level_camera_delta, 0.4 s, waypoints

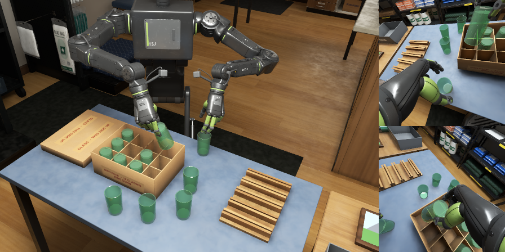R -87 748 988, 34 92 18, 9 16 -98, 28, tips 14 17 124, 15 75 125, 7 45 63, -10 42 56, -22 42 51. L 84 820 1130, -33 94 11, -13 -16 98, 76, tips 15 -1 124, 23 -92 126, 6 -93 125, -10 -40 66, -21 -39 60. Base. Camera 981, 2 60 80, 100 -3 0

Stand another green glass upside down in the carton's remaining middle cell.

R513519472475476536485t502526494i503474493m500499501r500500500l501499500 L517531499487514461499t500500500i500500500m500500500r500500500l499500500 B500500500
